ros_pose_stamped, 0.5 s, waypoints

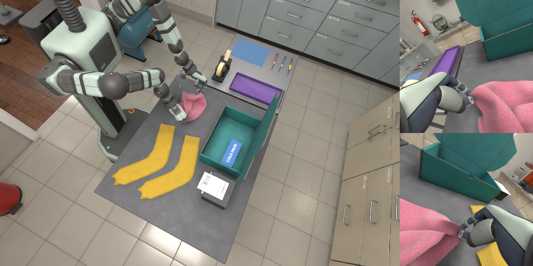R 537 -50 35, 16 24 -96, 81 -58 -1, 0, tips 13 33 103, 14 46 104, 6 38 53, -9 36 47. L 554 132 52, 16 -34 -93, -91 -42 1, 0, tips 13 -35 102, 14 -48 104, 5 -37 53, -8 -36 47. Base. Camera 748 -533 929, -11 43 -89, 94 35 5
right_pose: {position: {x: 0.5372, y: -0.0498, z: 0.0347}, orientation: {x: -0.880, y: -0.452, z: -0.125, w: 0.070}}
right_gripper: {position: 0.0000}
right_thumb: {thumb_x: 0.0128, thumb_y: 0.0335, thumb_z: 0.1027}
right_index: {index_x: 0.0139, index_y: 0.0464, index_z: 0.1041}
right_middle: {middle_x: 0.0056, middle_y: 0.0380, middle_z: 0.0529}
right_ring: {ring_x: -0.0087, ring_y: 0.0359, ring_z: 0.0472}
left_pose: {position: {x: 0.5542, y: 0.1315, z: 0.0519}, orientation: {x: 0.829, y: -0.526, z: 0.161, w: 0.106}}
left_gripper: {position: 0.0000}
left_thumb: {thumb_x: 0.0130, thumb_y: -0.0350, thumb_z: 0.1025}
left_index: {index_x: 0.0136, index_y: -0.0480, index_z: 0.1038}
left_middle: {middle_x: 0.0055, middle_y: -0.0374, middle_z: 0.0529}
left_ring: {ring_x: -0.0083, ring_y: -0.0359, ring_z: 0.0474}
base: {forward: 0.0000, left: 0.0000, turn_left: 0.000}

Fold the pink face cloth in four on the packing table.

right_pose: {position: {x: 0.5372, y: -0.0498, z: 0.0507}, orientation: {x: -0.883, y: -0.448, z: -0.126, w: 0.069}}
right_thumb: {thumb_x: 0.0137, thumb_y: 0.0374, thumb_z: 0.1017}
right_index: {index_x: 0.0147, index_y: 0.0413, index_z: 0.1023}
right_middle: {middle_x: 0.0056, middle_y: 0.0375, middle_z: 0.0534}
right_ring: {ring_x: -0.0087, ring_y: 0.0357, ring_z: 0.0475}
left_pose: {position: {x: 0.5539, y: 0.1314, z: 0.0522}, orientation: {x: 0.829, y: -0.526, z: 0.161, w: 0.106}}
left_thumb: {thumb_x: 0.0132, thumb_y: -0.0374, thumb_z: 0.1015}
left_index: {index_x: 0.0138, index_y: -0.0454, index_z: 0.1028}
left_middle: {middle_x: 0.0054, middle_y: -0.0366, middle_z: 0.0538}
left_ring: {ring_x: -0.0083, ring_y: -0.0359, ring_z: 0.0473}
base: {forward: -0.0006, left: 0.0004, turn_left: 0.000}
